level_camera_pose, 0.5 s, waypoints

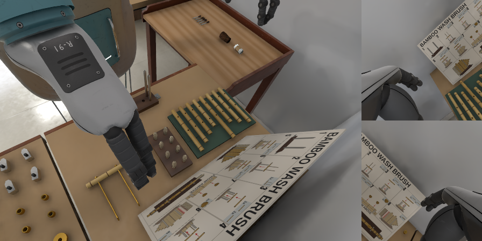R -60 236 121, 0 100 0, 64 0 -77, 96, tips 15 -12 123, 24 105 124, 6 106 125. L 190 262 522, 0 100 0, -64 0 77, 96, tips 15 12 123, 23 -106 124, 6 -106 125. Base. Camera 586, 7 84 54, 100 -9 0
R485559280500600500564500423096t500500500i500500500m500500500 L547566380500600500436500577096t500500500i500500500m500500500 B500500500

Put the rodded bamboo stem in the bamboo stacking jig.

Ri499500500 B508539474
